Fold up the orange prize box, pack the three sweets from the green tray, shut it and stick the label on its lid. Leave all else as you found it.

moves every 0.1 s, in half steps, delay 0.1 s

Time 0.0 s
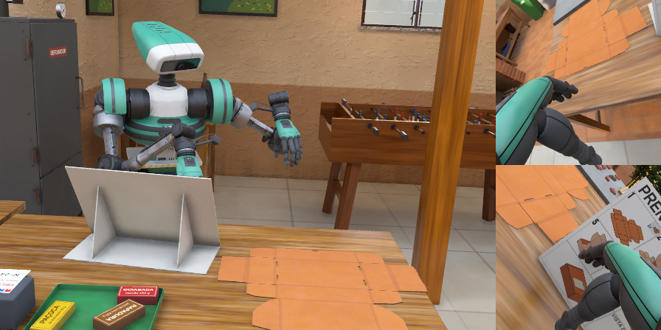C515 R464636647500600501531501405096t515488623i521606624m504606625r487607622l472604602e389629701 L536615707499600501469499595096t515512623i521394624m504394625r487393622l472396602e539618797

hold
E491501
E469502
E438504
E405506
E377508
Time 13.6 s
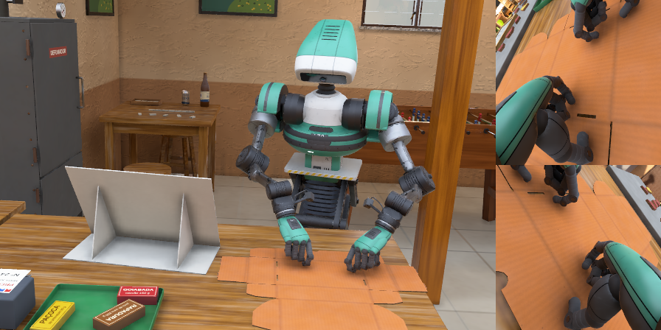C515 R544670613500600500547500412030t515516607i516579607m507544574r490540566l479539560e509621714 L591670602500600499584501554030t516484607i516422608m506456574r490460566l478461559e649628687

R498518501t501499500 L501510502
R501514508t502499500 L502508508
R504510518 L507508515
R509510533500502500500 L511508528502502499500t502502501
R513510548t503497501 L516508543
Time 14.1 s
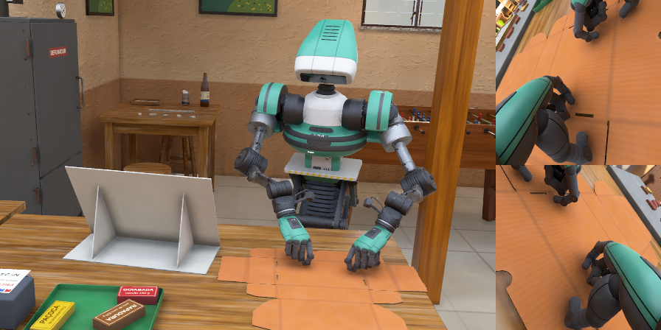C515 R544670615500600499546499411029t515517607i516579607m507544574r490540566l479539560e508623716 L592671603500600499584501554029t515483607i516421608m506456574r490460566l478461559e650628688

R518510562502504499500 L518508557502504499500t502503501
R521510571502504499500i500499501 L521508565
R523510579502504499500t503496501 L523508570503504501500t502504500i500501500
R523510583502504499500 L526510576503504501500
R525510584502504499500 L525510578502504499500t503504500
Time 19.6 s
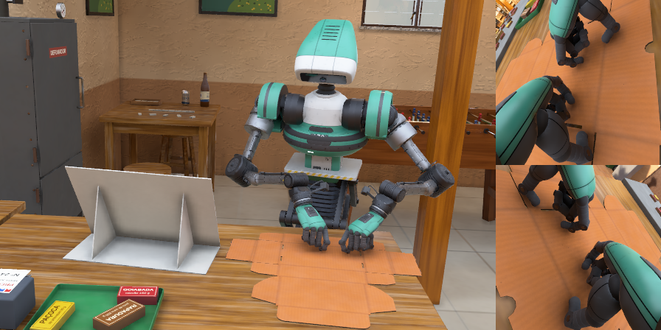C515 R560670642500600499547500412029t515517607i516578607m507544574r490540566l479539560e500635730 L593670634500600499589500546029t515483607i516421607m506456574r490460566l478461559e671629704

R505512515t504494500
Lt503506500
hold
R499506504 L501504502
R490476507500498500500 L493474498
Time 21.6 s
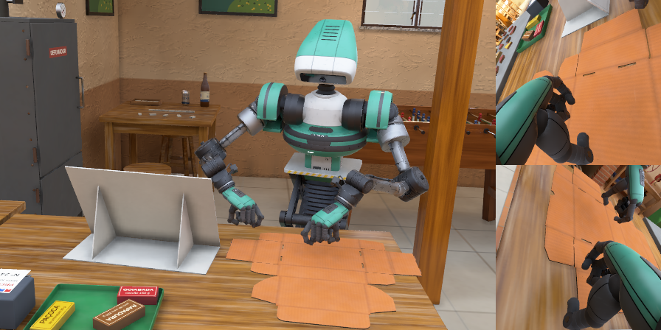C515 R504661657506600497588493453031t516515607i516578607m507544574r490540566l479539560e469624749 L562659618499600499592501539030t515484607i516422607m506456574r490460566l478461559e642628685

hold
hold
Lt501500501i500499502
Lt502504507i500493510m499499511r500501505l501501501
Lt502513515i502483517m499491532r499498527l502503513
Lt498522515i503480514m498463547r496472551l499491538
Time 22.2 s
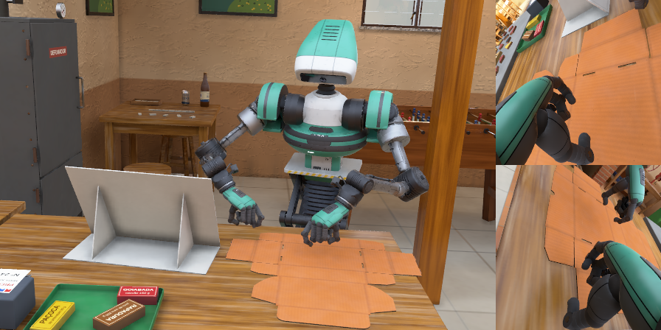C515 R505661657506600497588493453031t516515607i516578607m507544574r490540566l479539560e469624749 L562659618499600499592501539035t517487612i516417614m506457581r490461569l479461560e642628685

Lt498522509i504484507m499441538r497442549l493459547
Lm499447518r498442528l491438530
Lt500507499i503495499r500458505l494445506
Lm500489499l499473495
Lm500497500r500491499l501489495
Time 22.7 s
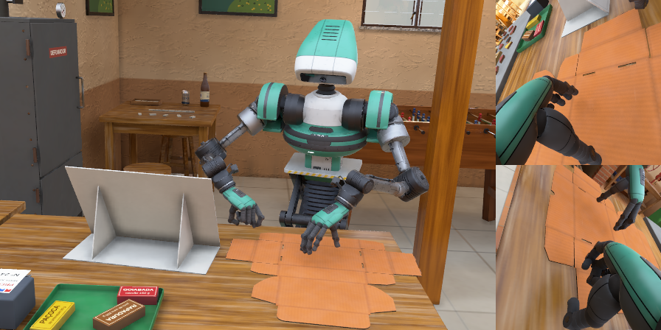C515 R505661657506600497588494453031t516515607i516578607m507544574r490540566l479539560e469624749 L562659618499600499592501539096t515511623i521396625m504396625r487399622l471402606e642628685

Li500499500l500495497
hold
hold
L500514500
L500530500l500498499
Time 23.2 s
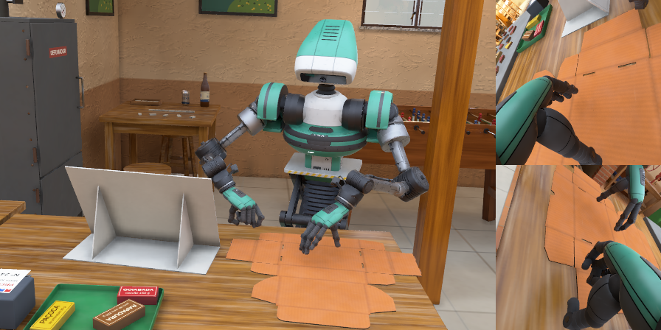C515 R505661657506600497588494453031t516515607i516578607m507544574r490540566l479539560e469624749 L562659618499600499592501539096t515512623i521394624m504394625r487393622l472397603e642628685

L500536500
L501532504
L507520521
L514506537
L519500546501500502500
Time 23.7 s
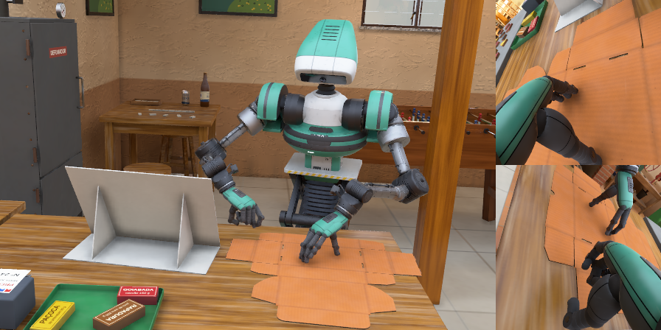C515 R505661657506600497588493453031t516515607i516578607m507544574r490540566l479539560e469624749 L563667621499600499592501539096t515512623i521394624m504393625r487393622l472396602e643630687

L519500546
L519500546
L519500546
L519500544
L517500545
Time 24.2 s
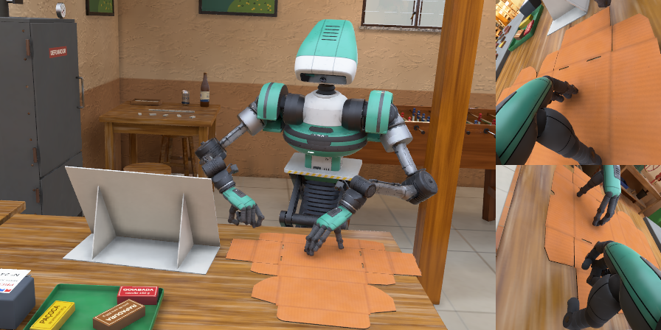C515 R505661657506600497588493453031t516515607i516578607m507544574r490540566l479539560e469624749 L568667633498600499592502539096t515512623i521394624m504394625r487393622l472396602e653633694

L517500545
L518500543
L510500526
L503502510
hold
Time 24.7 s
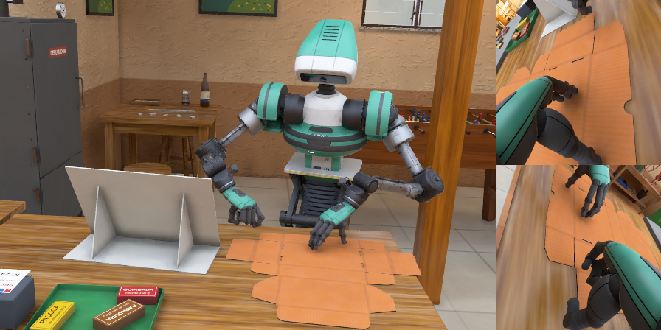C515 R505661657506600497588493453031t516515607i516578607m507544574r490540566l479539560e469624749 L572667643499600499592502539096t515512623i521394624m504394625r487393622l472396602e661633700

hold
L500508500
L500514500
L500514500
L503514503t501499500
L509514520
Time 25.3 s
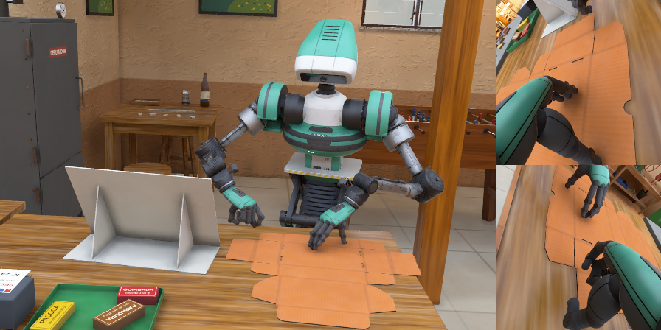C515 R505661657506600497588493453031t516515607i516578607m507544574r490540566l479539560e469624749 L572667643498600499592502539096t515513623i521394624m504394625r487393622l472396602e661633700

L516514537m500499501
L522514548t504500500
L522514548t506499500
R500498500 L513514534t507499501m501504501
Lt508498501m501505501
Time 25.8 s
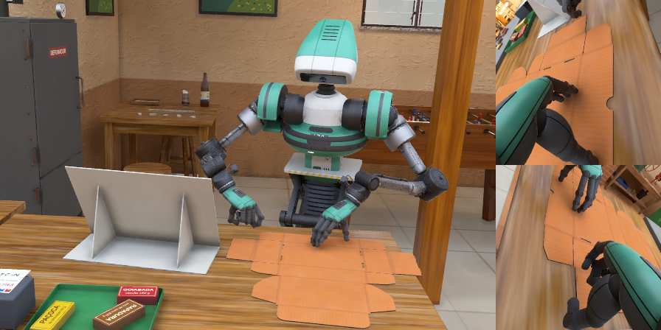C515 R505661657506600497588493453031t516515607i516578607m507544574r490540566l479539560e469624749 L575667651499600498592502539096t511512622i521394624m503390625r487393622l472396602e667633705

Lt509498501m501506501
Lt510497501m501506501
Lm501506501
Lt510497501m500507501
Lt510497501m500507501
Lt511497501m500508502
hold
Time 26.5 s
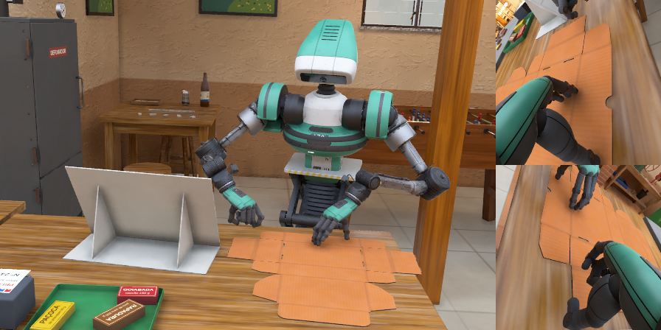C515 R505661657506600497588493453031t516515607i516578607m507544574r490540566l479539560e469624749 L575667652499600498592501538096t514511623i521394624m504392625r487393622l472396602e668632705

hold
L502514506m500508501
L502514506503498501500
Lm500508501
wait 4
Lt507497500
Lt506497500m500506502
hold
hold
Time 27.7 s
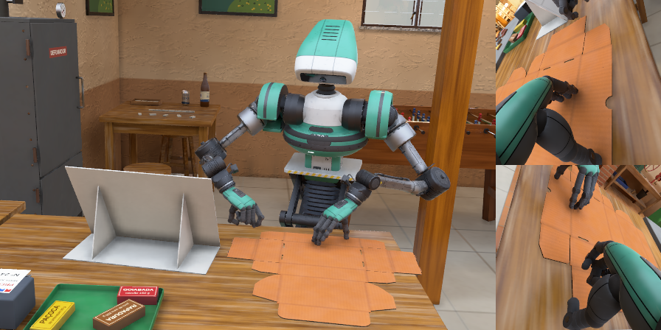C515 R505661657506600497588493453031t516515607i516578607m507544574r490540566l479539560e469624749 L575667652499600499592502539096t516511623i521394624m504394625r487393622l472396602e668632705

Lt504498500
hold
hold
Lt505497501m501506501
Lt504496501
Lt503496501
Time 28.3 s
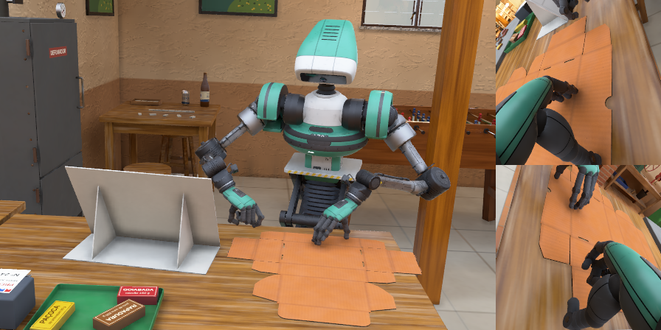C515 R505661657506600497588493453031t516515607i516578607m507544574r490540566l479539560e469624749 L575667652498600498592502539096t516511622i521394624m504394626r487393622l472396602e668632706

hold
hold
hold
Lm501505501
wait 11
Lm502505500
hold
L503498501
L508460499m501503501
L524436488499502503500t501499501m500501501
L552452473498506501500t498502501m499496500
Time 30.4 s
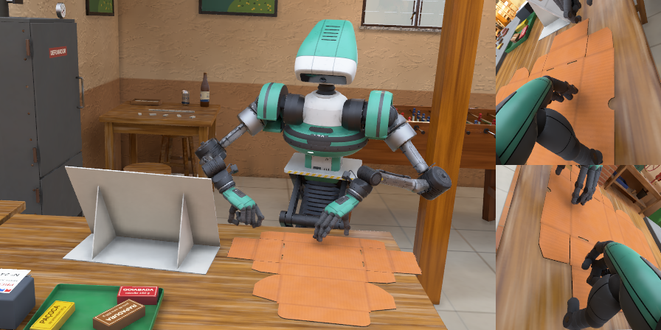C515 R505661657506600497588494453031t516515607i516578607m507544574r490540566l479539560e469624749 L577661652498600499592502539096t518508623i521394624m506398626r487393622l472396602e669631705

L575480459500508500500t497503501
L585498452501508502500t497503500
L585504452501506502500t498502499m499499500
L585506452500506500500m499499500
L585506451500508500500
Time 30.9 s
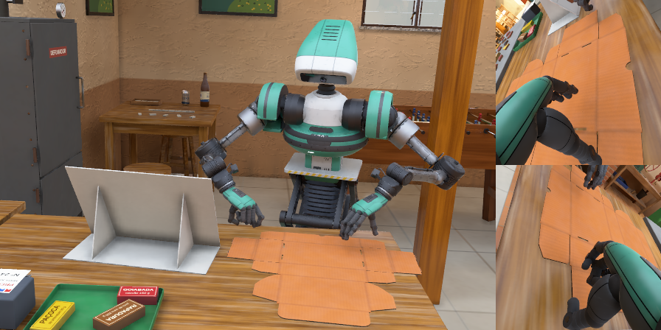C515 R505661657506600497588493453031t516515607i516578607m507544574r490540566l479539560e469624749 L598657641497600499594504533096t515512623i521394624m504394626r487393622l472396602e679622706

L585504451501508502500
L585504451501508502500e506492500
L585506451500508500500
L583506452500508500500
L585502450500508500500
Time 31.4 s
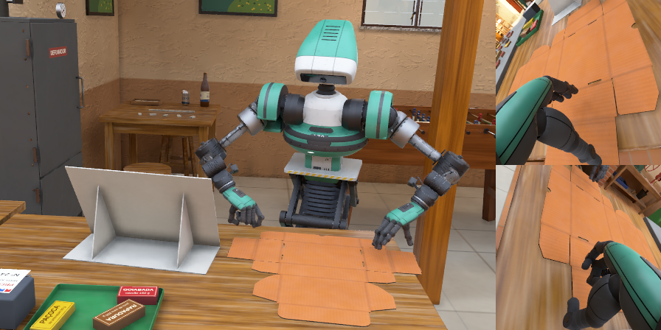C515 R505661657506600497588493453031t516515607i516578607m507544574r490540566l479539560e469624749 L621658627494600499596506526096t515512623i521394624m504394626r487393622l472396602e683618706

L567502461500506500500
L534502481
hold
hold
hold
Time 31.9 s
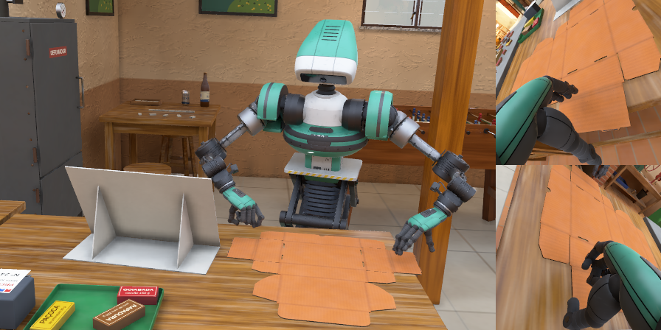C515 R505661657506600497588494453031t516515607i516578607m507544574r490540566l479539560e469624749 L632658621494600499597507523096t515512623i521394624m504394626r487393622l472396602e682617703

Lm500501500
Li498500500m500514500r500507501l500501501
Li496500500m500540489r501534498l501518507
Li495500499m501556466r502562474l505549500
Lm502546452r502556452l507563474
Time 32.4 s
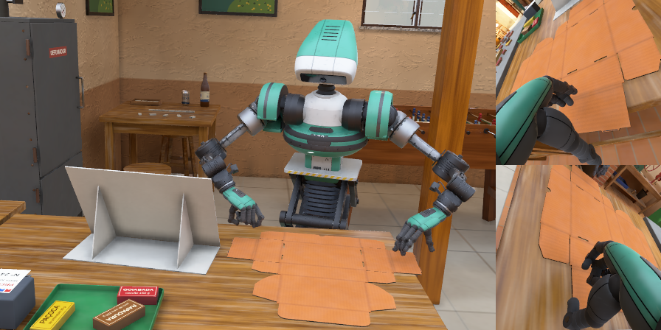C515 R505661657506600497588494453031t516515607i516578607m507544574r490540566l479539560e469624749 L632658621494600499597506523089t515512623i518395624m504422621r488415622l473406607e682617703

Lm502523462r502530449l505545452
Li499499500m501506481r501508472l502517461
Lm501501494r501501492
Lr500500498l500498495
Lr500500498l500499497
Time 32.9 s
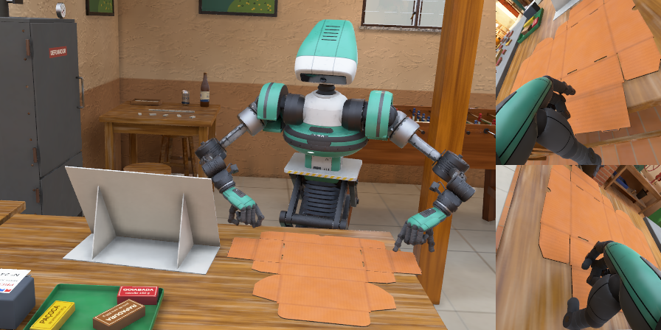C515 R505661657506600497588494453031t516515607i516578607m507544574r490540566l479539560e469624749 L632658621494600499597506523072t515512623i515394623m506457575r490461570l478462563e682617703

Re492490501 Lm500500499r500499496l501500497
Re479470500 Lr500500498
Re472458498 Lr500500498
R500500500e472454498
Re473456496
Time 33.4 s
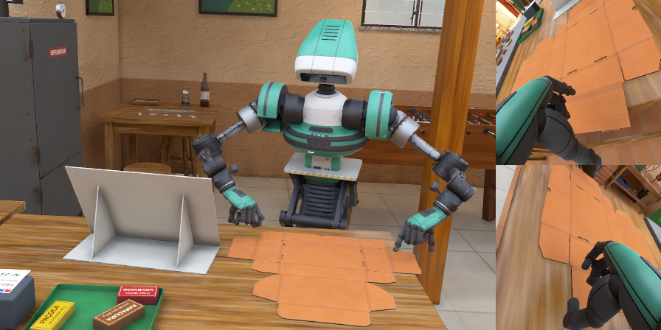C515 R505661657505600497588494453031t516515607i516578607m507544574r490540566l479539560e466618749 L632658621494600499597506523072t515512623i515394624m506457574r490460567l479461560e682616703

Re477456495
Re482456495
R501498502e484456495
Re485458492
Re489466493
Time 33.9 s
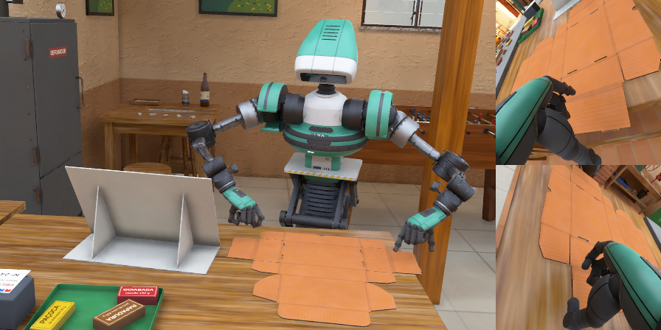C515 R505661657505600497588494453031t516515607i516578607m507544574r490540566l479539560e460606748 L632658621494600499597506523072t515512623i515394624m506457574r490460566l479461560e682616703

hold
hold
hold
hold
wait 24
R483506459500498500500 L500502500t500497501i499503501
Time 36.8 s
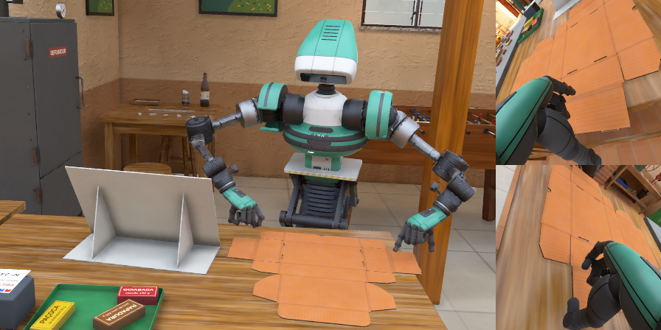C515 R505661657505600497588494453031t516515607i516578607m507544574r490540566l479539560e458602747 L632658621494600499597506523072t515512623i515394624m506457574r490460566l479461560e682616703

R466516421 L500504500t500495502
R464528413500498500500 L499506498i500504501
R469536424501498502500 L499506498t500492502i500503501
R481540456 L500504500t501480502i501516503m500500498r500499498l500499498
R493538485e522508478 L501502502t500497500i500506501m499500500r500499500l500499500
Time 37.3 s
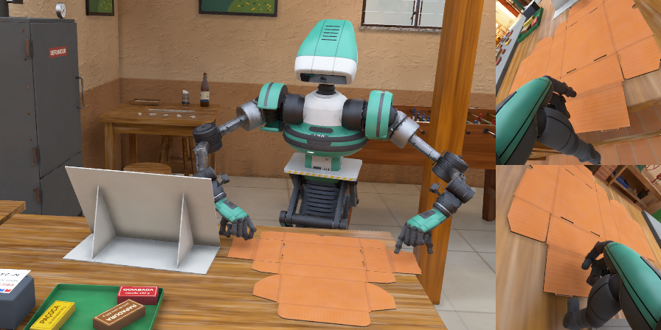C515 R498667640506600498589494454031t516515607i516578607m507544574r490540566l479539560e469606732 L632659621494600499597506523064t515507625i515398625m506457574r490460566l479461560e681617703

R497524499498500501500e506504494 L501502502t500501499m500500501
L500504500t500505498i500498498m500500501r500500501l500501501
L499508496t500500499
L499508496t500497499i500502499
R501516502i500501500 L497506497t500496499i500505497
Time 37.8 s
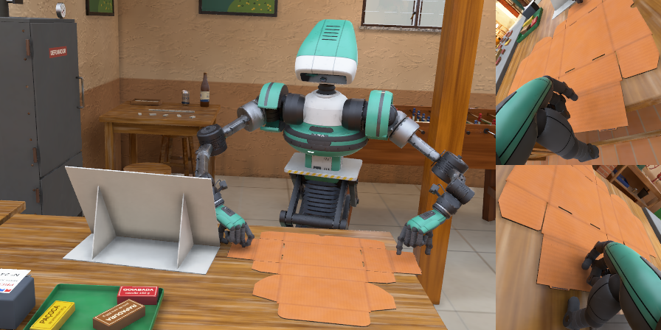C515 R497670638505600497589494454030t516516607i516578607m507544574r490540566l479539560e471606729 L632661621494600499597506523054t515500624i515407625m506457574r490460566l479461560e681617704

L497506499t500495496i500506495
Rt499499501 L499506498t500494493i500507493
L499506496i500505492
Ri500500501 L499508496t500496494i500504492
L499512498t500494491i500504493
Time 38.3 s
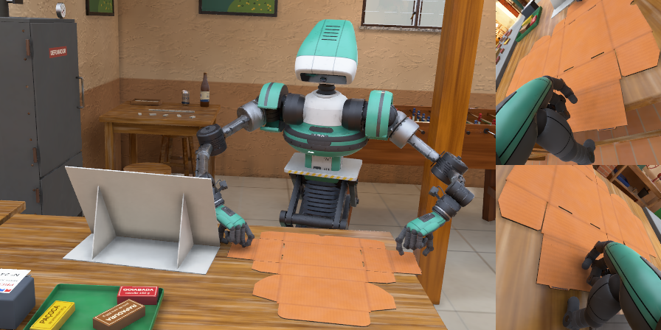C515 R497670638505600497589494454030t516516607i516579607m507544574r490540566l479539560e471606729 L632662621494600499597506523041t516492618i515416618m506457574r490460566l479461560e681618703

Rt499498501 L499516498500502500500t500494491i500504493
L497522499t500494494i500503498
Rt498498501 L497530497t500493500i501507498m500500498r500500498l500499498
L497536499t500499499i500500499m500499500r500501500l500499500
L499524498i500499498m500500501r500500501
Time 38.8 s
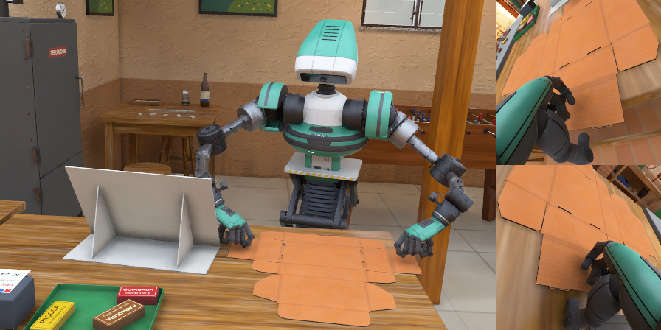C515 R497670638505600497589494454030t516515607i516578608m507544574r490540566l479539560e471606729 L632667621494600499597506522029t516484609i516422610m506457574r490460566l479461559e679620704

Rt498499500 L499510498t500503498m500500501r500500501
Ri499501500
Li499497501l501501500
R500516500
R510510499i500501501 L489504499i499496502
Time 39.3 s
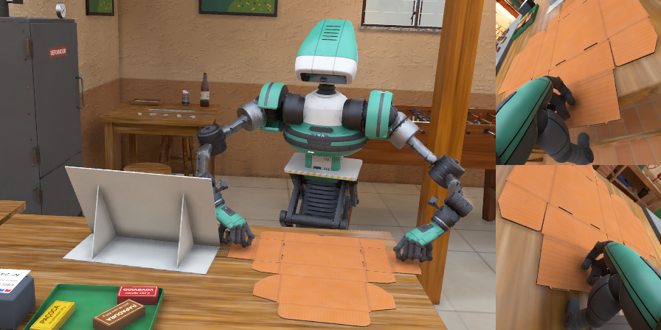C515 R497670638505600497589494454031t516515607i516578607m507544574r490540566l479539560e471606729 L632670621493600498597507522030t516485608i516423607m506456574r490460566l479461560e679621704

R520504498 L477502501
R526504496 L473502500i499496502
R524504496t501500500 L477502501
R516500499 L484500503
R513496500t502502500 L489496504
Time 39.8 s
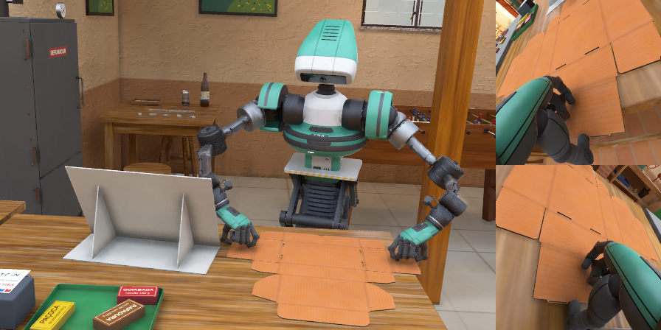C515 R501670638505600497589494454034t513513608i516579608m507544574r490540566l479539560e471606728 L628670621494600498597506522033t515487608i516421608m506456574r490460566l479461560e678622703

R513490500t503503499i500500499 L490490501t502497499
R511484501t504504498 L492484501t502496498
R513478500t504505497 L490476503i500502500
R516474499t504506497 L487472504t503495497i501502499
R520468498t504506497 L482468504t503494497i500502499
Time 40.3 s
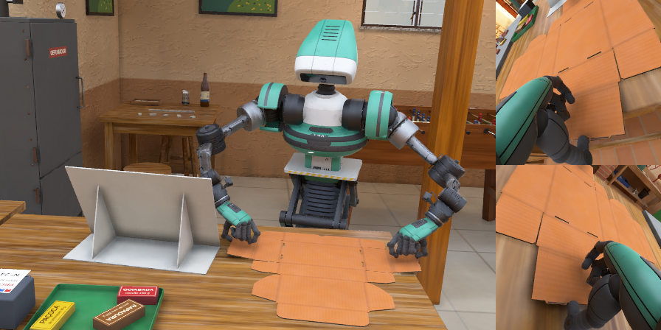C515 R501666638505600497589494454034t514512609i516579607m507544574r490540566l479539560e471605729 L627666621494600499597506522035t514488609i515420609m506456574r490460566l479461560e678621703

R527466498t504506497 L478468505t504494497
R536466501t504507496 L471468509t504494497
R542470507 L469470514
R549480522e483488514 L476478529
R550490538 L483488543t505497499
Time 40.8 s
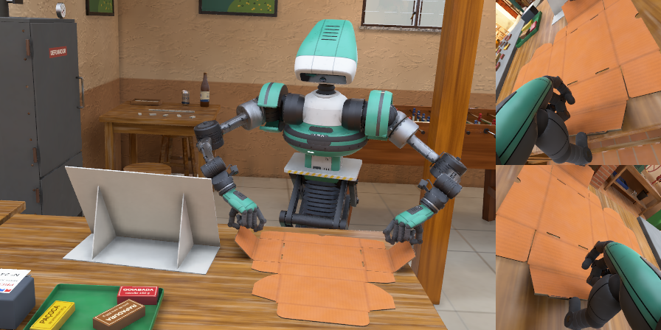C515 R506656638505600496589494455029t515518606i516579607m507544574r490540566l479539560e469602730 L623656623495600498597506522029t514483606i516421608m506456574r490460566l479461560e679618702

R550498551501502497500 L490494554t505499499
R548502558t504499499 L496496558t504501500
R540492559t500497501 L503490556
R535490558500502500500t498495502 L504490558500502500500t499503501e534470540
R533492550t497496502 L502492552t497503501
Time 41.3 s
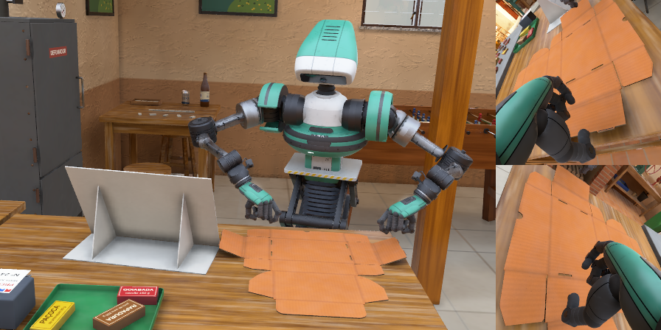C515 R518654652505600497588494454027t519519606i516579607m507544574r490540566l479539560e462601738 L622654637494600498597506521028t519482606i516421608m506456574r490460566l479461560e688614712

R528494541 L503494541
R520498529t499499500 L500498527
R514500517 L499498515
R508500506 L498498507
hold
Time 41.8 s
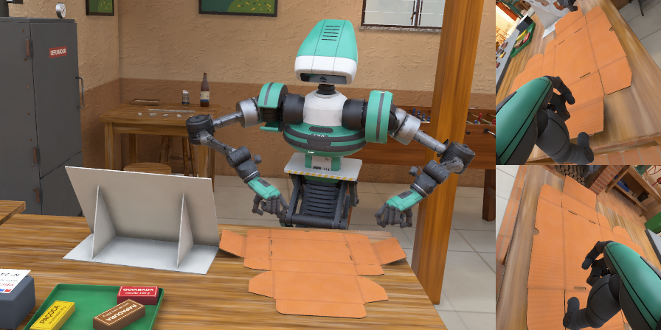C515 R524653661505600497588494453031t516516607i516579607m507544574r490540566l479539560e459600744 L621653645494600498598506520031t516484607i516421608m506456574r490460566l479461560e692611719

L501500502
hold
R498500501500502500500
hold
R501500502
hold
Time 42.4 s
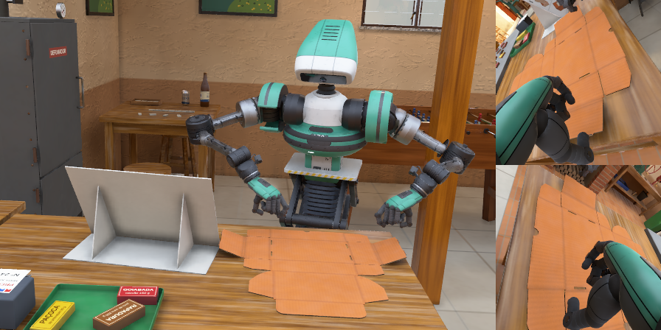C515 R524653661505600497588494452031t516516607i516579607m507544574r490540566l479539560e459599744 L622653645494600499598506520031t516484607i516421608m506456574r490460566l479461560e692611719

R504496501499500498500 L496498499500502500500
R521482506497510497500 L470482497499506498500
R542470514494520496500 L442466496499510496500
R554478518494526494500e492488509 L420476494501514496500e461522439
R564494521493530492500e496496506 L406498495501518496500e439552434
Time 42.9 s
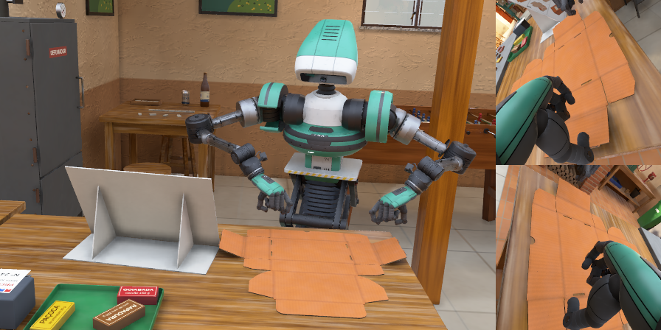C515 R529650662507600495584491446031t516516607i516579607m507544574r490540566l479539560e458599745 L615649645496600499599504516031t516484607i516421608m506456574r490460566l479461560e691609713

R568502522491532490500 L403518493499518496500
R570504522491532490500 L410534493499514496500
R569504524491532490500 L432560499499508498500
R567506525491534490500 L455578504
R561506527486532490500 L478558505
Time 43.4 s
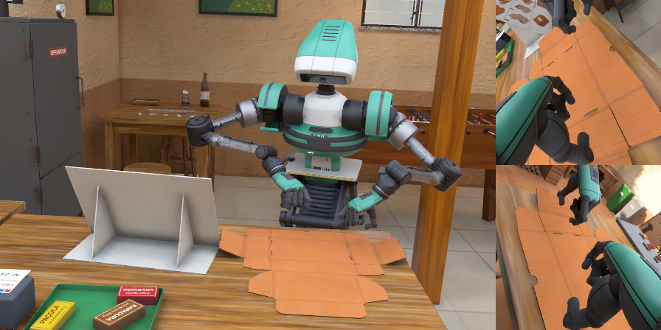C515 R547650668511598484564481426031t516516607i516579607m507544574r490540566l479539560e459603745 L592657643500600500600500503031t516484607i516421608m506456574r490460566l479461560e674623699

R553510527482530491500 L494522502498500501500
R545514530480530492500
R538516532478528490500
R532516534476526491500
R528518535477524493500
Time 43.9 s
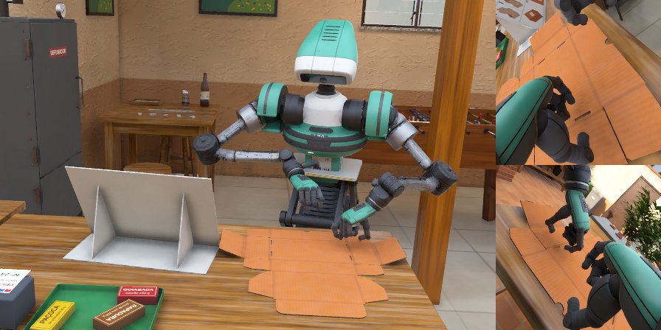C515 R561653675513593466539464415031t516516607i516579607m507544574r490540566l479539560e467621748 L590665644500600500600500503031t516484607i516421608m506456574r490460566l479461560e672626700

R526520534475524493500e539558538
R526522534475526493500e544554538
R526526536475526493500e548552539
R526530536475524493500
R522548529477520495500
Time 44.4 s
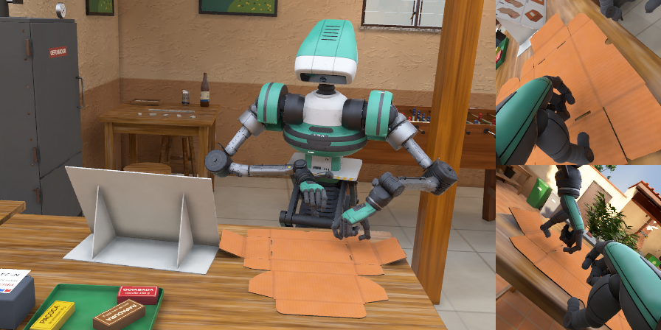C515 R568659684509582444515443419031t516516607i516579607m507544574r490540566l479539560e479637759 L590665644500600500600500503031t516484607i516421608m506456574r490460566l479461560e672625700

R517566520482514497500
R510548511
R503518503497502499500
hold
hold
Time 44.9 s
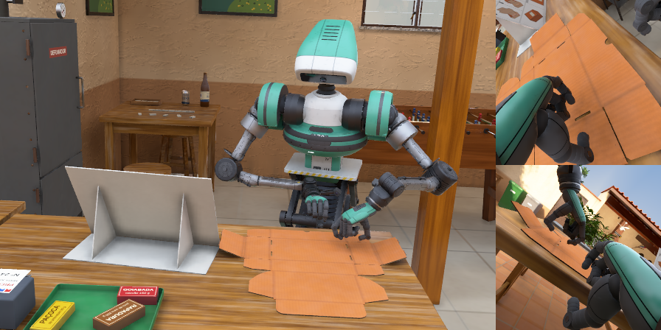C515 R572670688505574433505433426031t516516607i516579607m507544574r490540566l479539560e487643765 L590665644500600500600500503031t516484607i516421608m506456574r490460566l479461560e672625700

R499466504504500501500e496496493 L503460501
R500436506511500503500e496496489 L508424499499498503500
R501442491520500502500e504500480 L528430495498496513500t500497500i500503500m500500499r500500499
R503464478523500501500 L548458493499492523500t500498500m500501500r500500499
R503482484515500501500 L560484491499490530500t500497499i500503499m500500499
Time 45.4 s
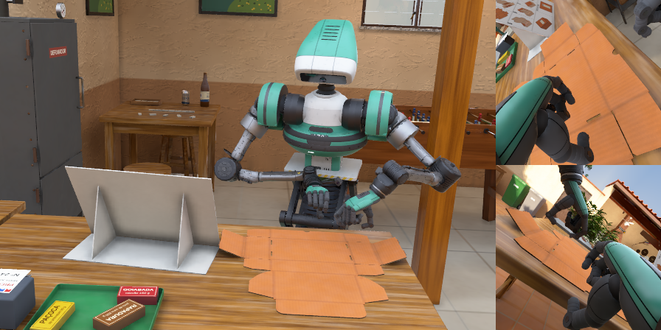C515 R572661688504580440505440421031t516516607i516579607m507544574r490540566l479539560e487643763 L592653644496600499600504504030t516484607i516422608m506456574r490460566l479461560e675622700

L564500490498490532500t500492498i501508497m500500497r500499498l500500498
L565506492497490530500t500498499i500502499m500499500r500500501l500499500
R498500501500500500500 L564506490497490530500t501495499i501505499m500500499r500500499l500499499
L563508488495490531500t501502501i500500502m500500502r500500501l500500501
L563508488497488530500t500501500i500502500
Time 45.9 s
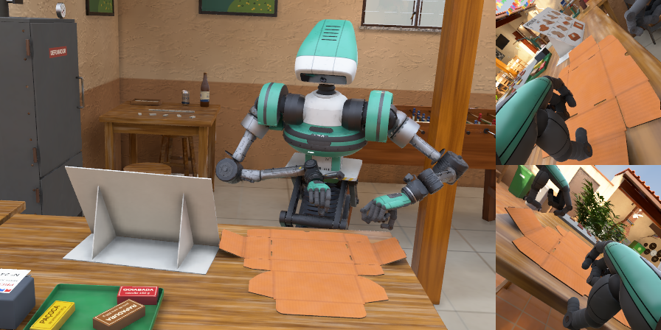C515 R572659687504584445505445417031t516516607i516579607m507544574r490540566l479539560e488643760 L608651641468594494594533513021t516478606i517428606m506456573r490460565l479461559e686620717

L566510489497488530500t500494499i501508498m500500499r500500499l500500499
L566516491497490528500t500496500i500504500m500500501r500500501l500500501
L567536493498494520500
L563552492499496511500i500501501m500500501r500500501l500500501
L537538497500498506500t501496499i501505499m500500497r500500497l500500497
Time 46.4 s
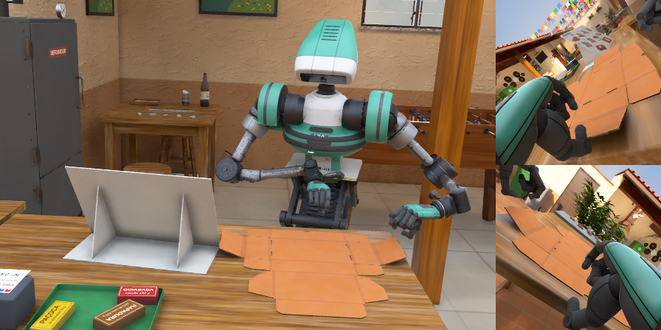C515 R572659686504584445505445417031t516516607i516579607m507544574r490540566l479539560e488643760 L625656638445582486580557520015t517474606i517433607m506457574r490460566l479461560e683629729

L512512498t500501500i500500501m500500501r499500500l501500500
Lt500500501i499498501m500500501r500500501
L498498501l500500502
hold
Li500499500
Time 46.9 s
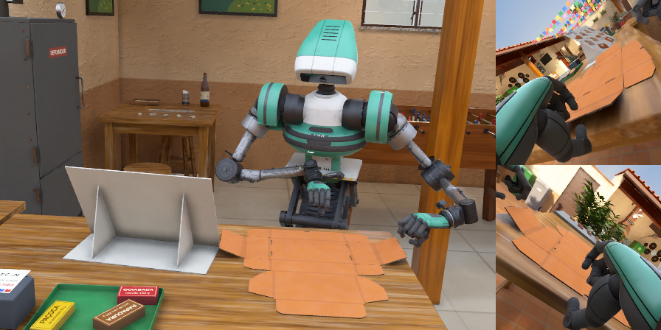C515 R572659686504584445505445417031t516516607i516579607m507544574r490540566l479539560e488643760 L630660637443581485578559520014t517474607i517433608m506457574r490460566l479461560e681631729

B503501501
B510503504
B518506507
R500502494 B522508509
B518506507
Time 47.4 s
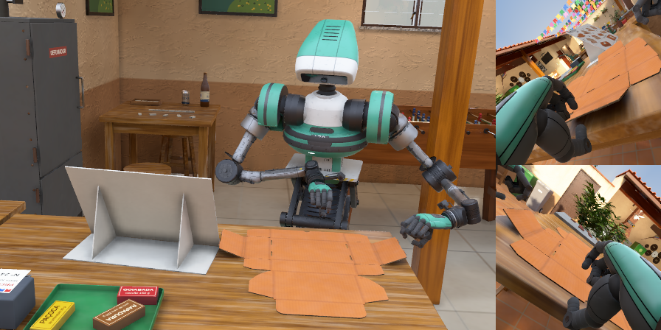C515 R574658681504584445507445417031t516516607i516579607m507544574r490540566l479539560e488643755 L632660633443581484578559521014t517474607i517432608m506457574r490460566l478461560e681631726

hold
hold
hold
hold
hold
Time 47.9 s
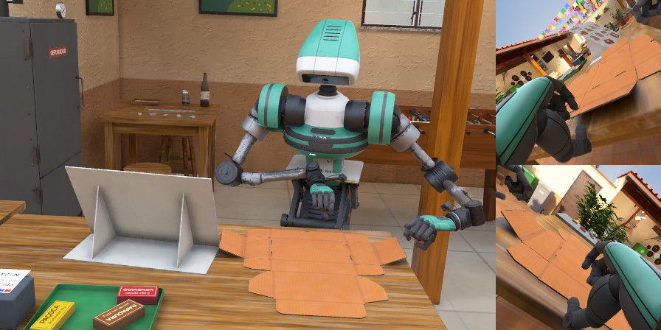C515 R574658678505583445507445417031t516516607i516579607m507544574r490540566l479539560e488643749 L633660631443581483578559522014t517474607i517432608m506457574r490460566l478461560e682631722

hold
hold
hold
hold
hold
